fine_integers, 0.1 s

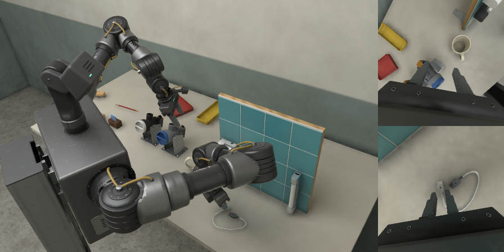R 450 -111 45, 29 -1 -96, -2 -100 0, 21. L 472 233 252, 33 -2 -94, -68 -70 -22, 59. Base. Camera -7 -815 1081, 36 71 -61, 86 -51 -9
45006,-11129,4528,31033,-320,4578,2097,47240,23342,25226,-27600,11624,-4777,5864,0,0,0

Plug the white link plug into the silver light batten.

45755,-11191,2728,31054,-320,4760,2097,47262,23303,25224,-27598,11626,-4771,5864,-1,-1,-5
